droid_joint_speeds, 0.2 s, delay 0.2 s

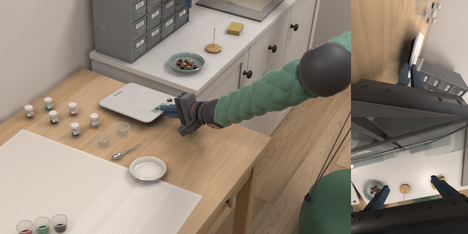R joints 92 14 -82 89 91 -98 75, 775 131 960, 0 0 -100, 0 -100 0, 110. L joints 3 107 -43 125 -47 -30 51, 619 588 787, 93 -11 -36, 36 -4 93, 8. Torso joints 530. Camera -173 1881 1856, 41 -70 -58, -85 -52 3

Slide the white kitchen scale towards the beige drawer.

[0.00, 0.00, 0.00, 0.00, 0.00, 0.00, 0.00, 0.00, 0.17, 0.20, -0.45, 0.07, -0.65, -0.15, 0.54, 1.00, 0.001]
